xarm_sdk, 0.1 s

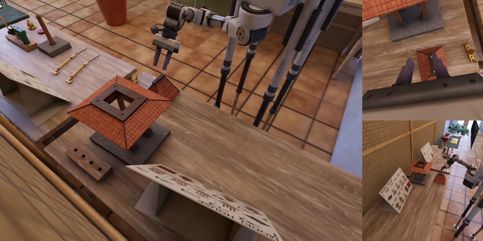R 596 -201 214, 56 12 -82, 21 -98 1, 41. Base. Camera 1051 418 776, -43 -45 -78, -73 69 0
arm.set_servo_cartesian([596.2, -200.5, 214.3, 179.6, -34.6, 12.6])
arm.set_gripper_position(320)
base.move(0.0, 0.0, 0.0)

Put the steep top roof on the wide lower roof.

arm.set_servo_cartesian([567.0, -223.2, 191.5, 179.7, -34.2, 12.3])
